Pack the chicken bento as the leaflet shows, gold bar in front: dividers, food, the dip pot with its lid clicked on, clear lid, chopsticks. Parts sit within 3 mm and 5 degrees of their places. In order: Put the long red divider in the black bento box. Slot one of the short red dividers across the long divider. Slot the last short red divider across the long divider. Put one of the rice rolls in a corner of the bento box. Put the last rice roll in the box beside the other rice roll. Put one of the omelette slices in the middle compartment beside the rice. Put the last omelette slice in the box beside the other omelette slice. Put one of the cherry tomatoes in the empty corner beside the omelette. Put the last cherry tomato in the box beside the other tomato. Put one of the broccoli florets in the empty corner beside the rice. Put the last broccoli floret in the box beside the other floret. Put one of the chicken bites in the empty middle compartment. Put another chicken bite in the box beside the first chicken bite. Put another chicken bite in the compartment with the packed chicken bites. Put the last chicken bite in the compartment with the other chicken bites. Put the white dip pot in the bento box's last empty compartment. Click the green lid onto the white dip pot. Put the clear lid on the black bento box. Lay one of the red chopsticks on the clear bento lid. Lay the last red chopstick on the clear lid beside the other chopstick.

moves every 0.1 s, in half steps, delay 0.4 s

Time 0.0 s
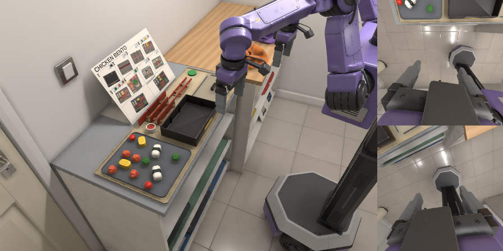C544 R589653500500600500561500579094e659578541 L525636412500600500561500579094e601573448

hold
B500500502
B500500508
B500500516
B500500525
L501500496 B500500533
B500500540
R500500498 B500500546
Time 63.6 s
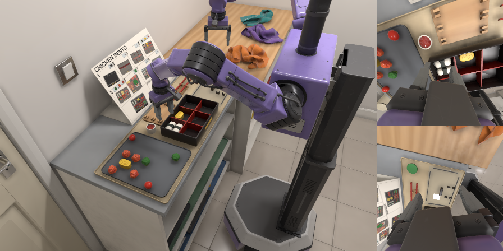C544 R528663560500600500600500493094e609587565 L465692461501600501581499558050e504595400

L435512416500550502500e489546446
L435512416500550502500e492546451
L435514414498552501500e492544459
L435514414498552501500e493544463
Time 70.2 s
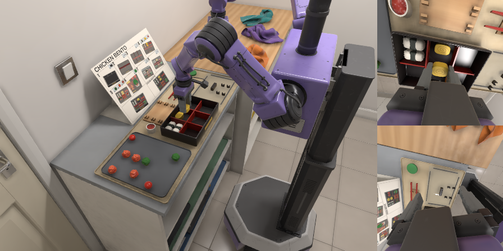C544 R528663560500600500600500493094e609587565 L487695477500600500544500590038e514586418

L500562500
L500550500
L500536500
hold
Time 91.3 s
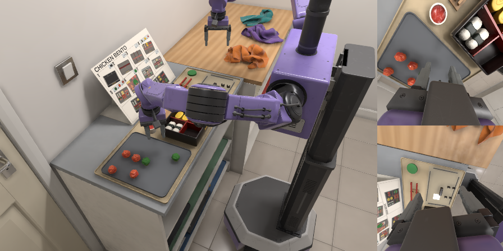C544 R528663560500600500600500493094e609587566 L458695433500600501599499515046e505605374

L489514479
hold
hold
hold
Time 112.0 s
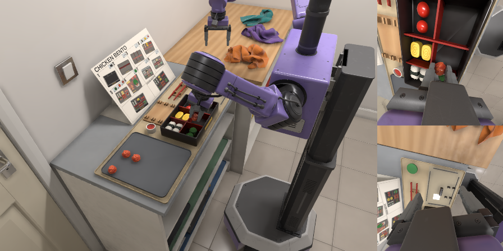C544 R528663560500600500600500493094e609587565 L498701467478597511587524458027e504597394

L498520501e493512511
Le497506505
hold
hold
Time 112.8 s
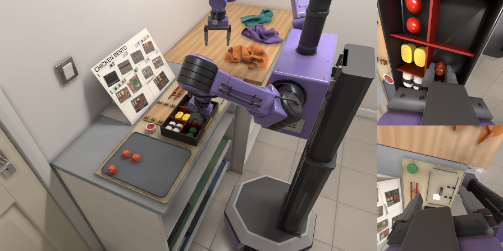C544 R528663560500600500600500493094e609587565 L497709467478597511587525458027e500601399

L500474500
L498446500
L493412494498498500500e531466452
L481394485497496497500e535468435
L452408463497492495500e529488419
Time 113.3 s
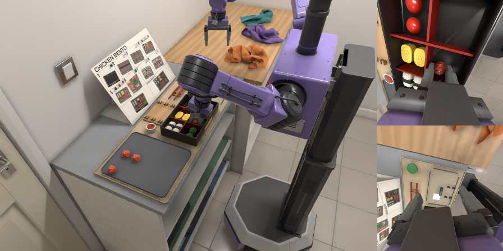C544 R528663560500600500600500493094e609587565 L497709467478597511587525458030e500601399

L420440441496488493500e518510412
L398474423496486491500e507532413
L386496414496486491500e501542424
L382508411496486491500e498546435
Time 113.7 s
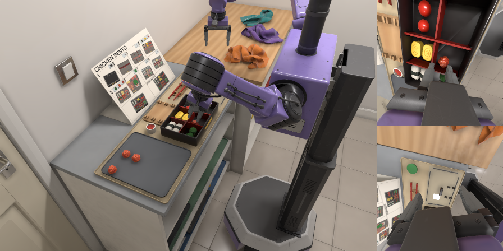C544 R528664560500600500600500493094e609587565 L496698466478597510588524458030e504596392

L382512411496486491500e497544448
L383514409494486490500e496542460
L381514408496484491500e495538472
L380514410496484491500e492534482
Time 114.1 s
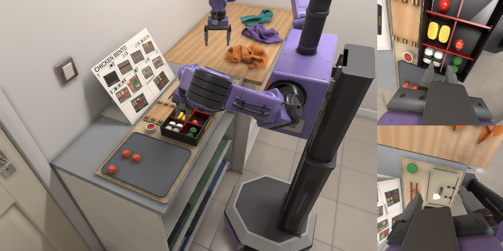C544 R528663560500600500600500493094e609587565 L482691456482598507591520464030e507599378

L380514410496484491500e487534493
L382512411496486491500e483532502
L382512411496486491500e479532511
L382514411498486491500
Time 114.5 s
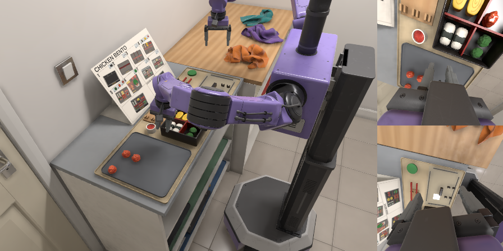C544 R528664560499600500600500493094e609587565 L463692442487599504595514471030e506606371

L382516413498486493500
L387524416498486493500
L394530422498486493500
L413536435498488493500
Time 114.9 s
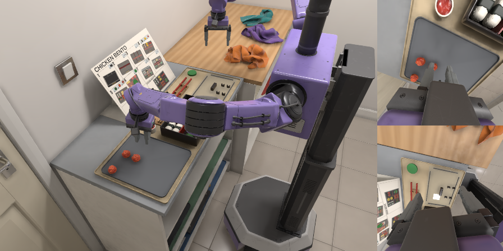C544 R528663560499600500600501493094e609587565 L444694428493600502597507478030e503612370

L434536452
L460528471
hold
L493506496500498502500
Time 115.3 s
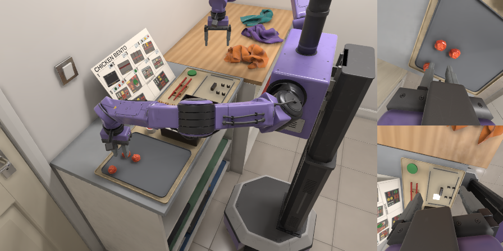C544 R528663560499600500600501493094e609587565 L425698414498600500599502486030e498618377

hold
L500500500
hold
L500500500500500500513
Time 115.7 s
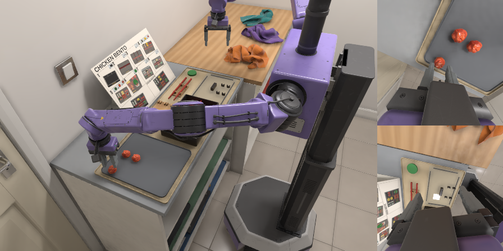C544 R527664560500600500600500493094e609587565 L417703408500600500599500489030e494624383

hold
hold
hold
L500504500500502500500
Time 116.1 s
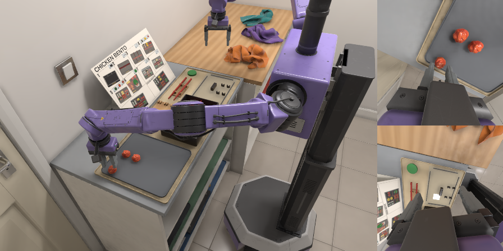C544 R527664560500600500600500493094e609587565 L417703408500600500600500490030e494625384

L498512500500506500500
L498522500
L498532500500506500500
L500536500
L500532502
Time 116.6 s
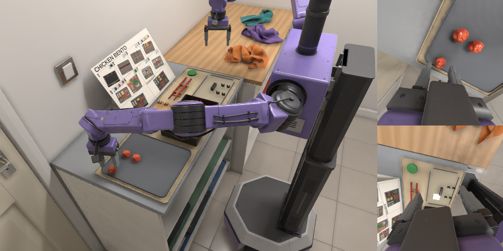C544 R528664560500600500600500493094e609587565 L417703408500600500599500489043e494625384

L500524500500500500500
hold
L500506500
hold
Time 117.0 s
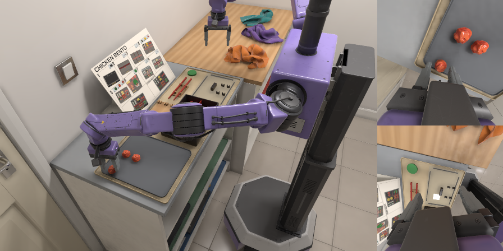C544 R527664560500600500600500493094e609587565 L416708408500600500599500487043e493627385

hold
hold
L500500500500500500481
hold
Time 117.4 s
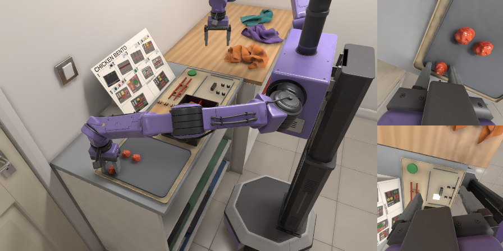C544 R528663560500600500600500493094e609587565 L416711408500600500599500487043e493628385

hold
hold
hold
hold
L502486500
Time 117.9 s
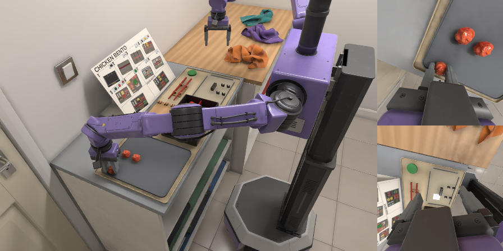C544 R528664560500600500600500493094e609587565 L416711408500600500599500487028e493628385

L502462500
L507434506500502500500e511470482
L519408515500504502500
L540404531501508504500
L565418551500510506500
L588446567502510509500
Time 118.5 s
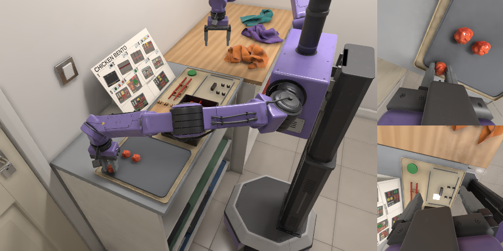C544 R527664560500600500600500493094e609587565 L416708408500600500599500487028e493627385

L602472579502510507500e537458452
L609488583502510507500e533468461
L611496585502512507500e526474471
L612500588502512507500e521474483
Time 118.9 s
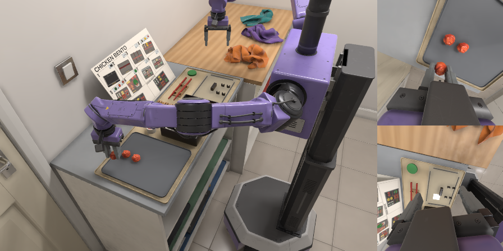C544 R528663560500600500600500493094e609587565 L423693413496600500598503483028e497618379

L612502586502512507500e516474494
L612502586502512507500e511474505
L612502586502512507500e509472513
L612502588502510507500e505470522
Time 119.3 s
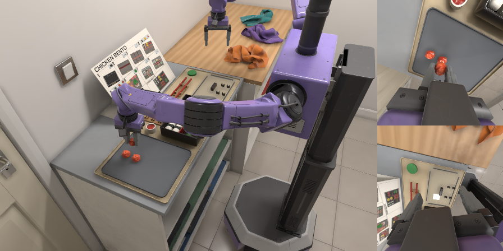C544 R527663560500600500600500493094e609587565 L440691426492600501597509477028e503612371

L612502588504510507500
L611502585504512507500
L611502585504512507500
L611504585504512507500
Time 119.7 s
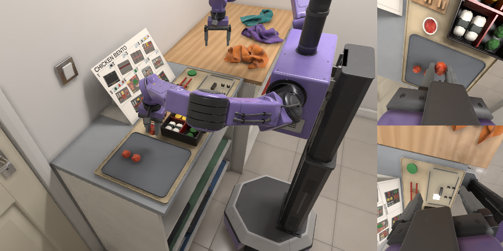C544 R528664560500600500600500493094e609587565 L458691440487599503595513471028e505607371

L611504585505512505500e499462572
L609506585503512505500e498466580
L605510582503510505500e499470586
L595514573503510505500e501476585
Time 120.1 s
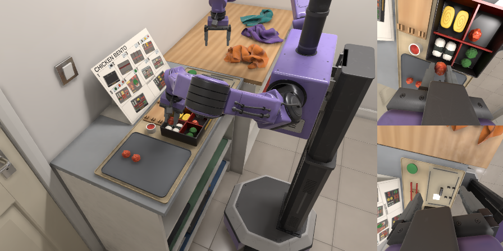C544 R528663560500600500600500493094e609587565 L475691454483598506592518465028e506601377

L578518559505508505500
L554516540
L530510522
hold
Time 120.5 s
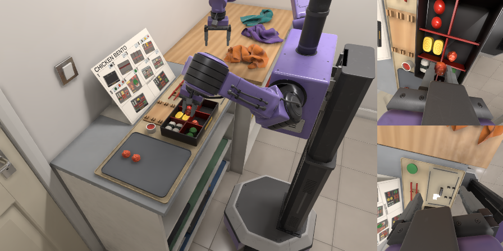C544 R528664560500600500600500493094e609587565 L493692468479598508589522460028e506595390

hold
hold
hold
L500510500500502500500
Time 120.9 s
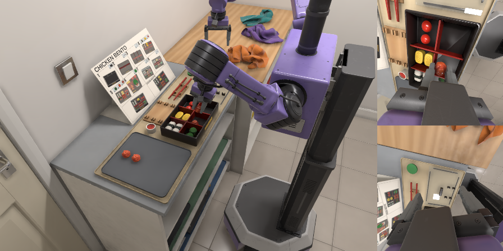C544 R528664560500600500600500493094e609587565 L501695474478597510587525458028e506592401

L500520500
L500530500
L500536500
L500538500
L500540500
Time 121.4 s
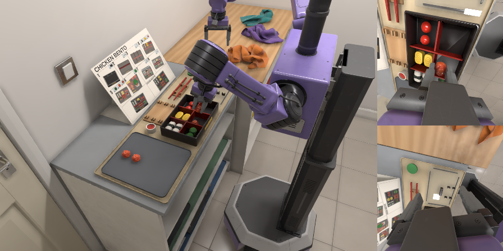C544 R528663560500600500600500493094e609587565 L501695475478597511587525458028e506593401

L500540500e486520521
L500538500e485520519
L498536500e485520517
L496530501e490516516
